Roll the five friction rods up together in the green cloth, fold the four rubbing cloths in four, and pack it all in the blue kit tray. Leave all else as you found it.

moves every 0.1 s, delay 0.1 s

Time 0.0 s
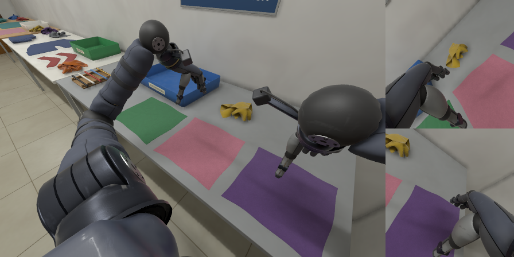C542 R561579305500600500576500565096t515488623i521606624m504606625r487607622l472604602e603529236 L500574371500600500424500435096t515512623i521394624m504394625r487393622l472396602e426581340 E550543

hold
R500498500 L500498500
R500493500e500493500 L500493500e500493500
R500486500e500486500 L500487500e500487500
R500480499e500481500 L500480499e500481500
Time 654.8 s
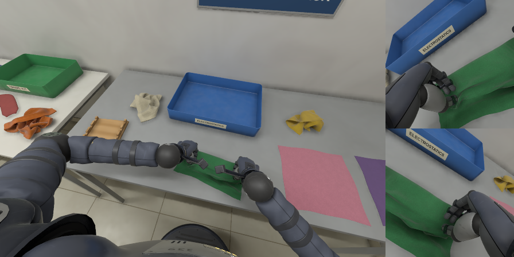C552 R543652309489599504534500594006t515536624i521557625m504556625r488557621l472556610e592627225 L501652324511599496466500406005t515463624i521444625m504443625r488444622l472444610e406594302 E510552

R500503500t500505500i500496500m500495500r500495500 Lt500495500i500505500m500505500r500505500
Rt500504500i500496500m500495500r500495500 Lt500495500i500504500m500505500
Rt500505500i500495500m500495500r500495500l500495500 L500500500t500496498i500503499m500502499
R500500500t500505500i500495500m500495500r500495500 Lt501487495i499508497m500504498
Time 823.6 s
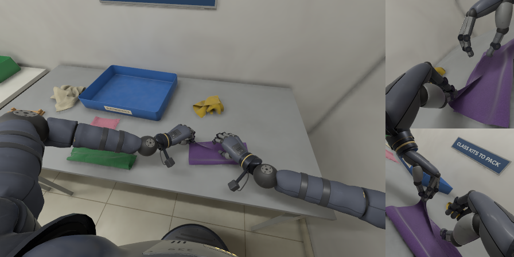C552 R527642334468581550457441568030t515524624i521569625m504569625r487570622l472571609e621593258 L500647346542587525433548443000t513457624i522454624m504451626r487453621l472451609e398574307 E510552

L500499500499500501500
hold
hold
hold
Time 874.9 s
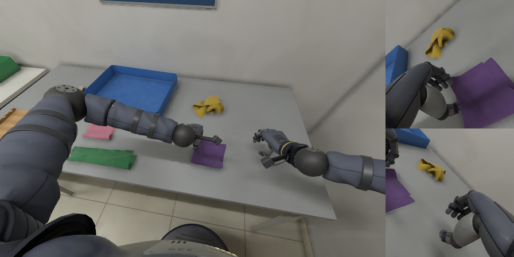C552 R567633327494596527482472594036t515521624i521573625m504572625r487573622l472575610e636560249 L507647341505600499478500402039t514480624i521426625m504426625r487426622l472423609e424570321 E510552

R510502469508493501500t500498501i500501500m500502500l500502500 L510513495501497502500e519508503
R508503469508493502500i500501500 L508514495501498502500
R506503470507494502500t500499500r500501500 L506513497501498502500
R503503477505495502500 L504511497501498502500
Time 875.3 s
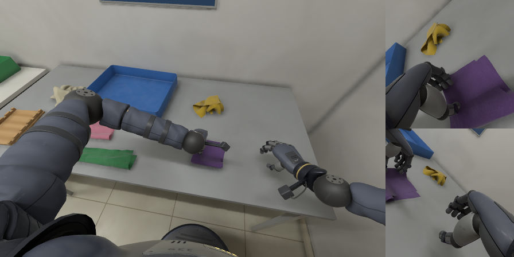C552 R571634314489592537474461588039t515519625i521574626m504574625r487574622l472577610e639561231 L511653339501600500482501402039t514480624i521426625m504426625r487426622l472423609e431574322 E510552

R501502486504497501500 L501507499
R501501494 L500504500
R500500498
hold
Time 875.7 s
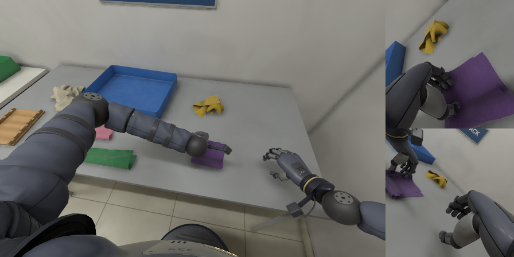C552 R571634310487591540472457586039t515520624i521574626m504574625r487575622l472577610e640561226 L511655339500600501483501401039t514480624i521426625m504426625r487426622l472423609e432576322 E510552

hold
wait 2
L500501500
L500502500
hold
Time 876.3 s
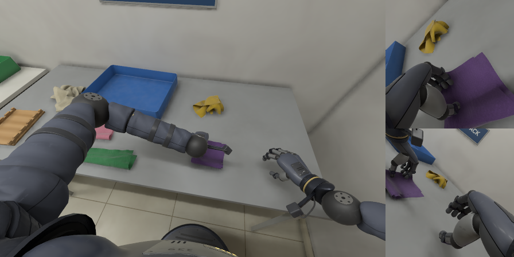C552 R571634310487591540472458586039t515520624i521574626m504574625r487575622l472577610e640561227 L512655339500600501483501401039t514480624i521426625m504426625r487426622l472423609e432576322 E510552

L500502500
L498502500
L493502503
R500500500 L486502507
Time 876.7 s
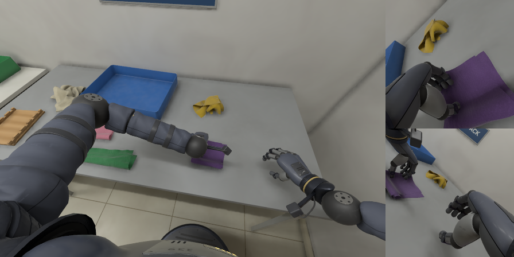C552 R571634310487591540472458586039t515520624i521574626m504574625r487575622l472577610e639561227 L510656339500600501483501401039t515480624i521426625m504426625r487426622l472423609e431576321 E510552

L482502509
L480502510
L479502510500499500500
L478502511
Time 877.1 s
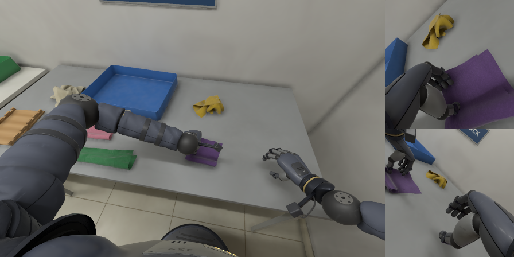C552 R571634310487591540472458586039t515520624i521574626m504574625r487575622l472577610e640561227 L502657343500600501484501401039t515480624i521426625m504426625r487426622l472423609e424575320 E510552

L476502511
L474501511t500501500
L473501511
L472502511t501501500m501500500
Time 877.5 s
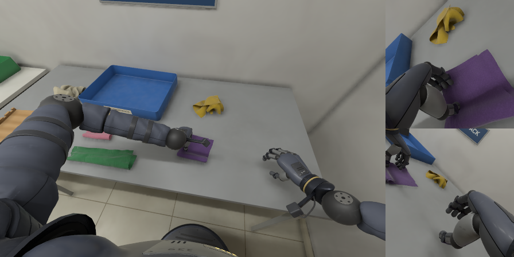C552 R571634310487591540472458586039t515520624i521574626m504574625r487575622l472577610e639561227 L491657348501600501484501401039t515480624i521426625m504426625r487426622l472423609e414574317 E510552

L472501511
L471501511500499501500
L470502510i500499500
L469502510
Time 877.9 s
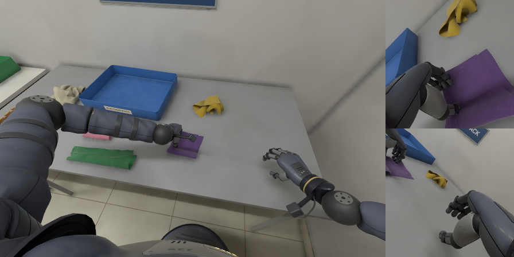C552 R571634310487591540472458586039t515520624i521574626m504574625r487575622l472577610e639561227 L479657353500600501485501401040t516481624i521426625m505426625r487426622l472423609e405571313 E510552

L468502509499499500500m499500500
L467502509t499500500
L467502509
L467502509500499500500t499500501
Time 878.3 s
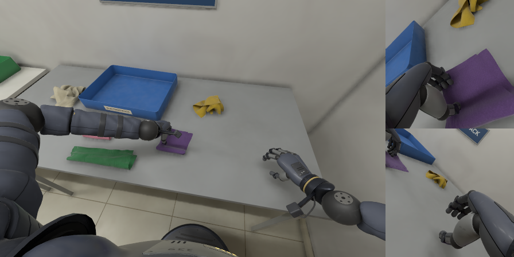C552 R571634310487591540472458586039t515520624i521574626m504574625r487575622l472577610e639561227 L465657357500600501485501401040t516481624i521426625m504426625r487426622l472423609e395569307 E510552

L467502508m500499501
L467502508
L467502508t499501500
L467503507
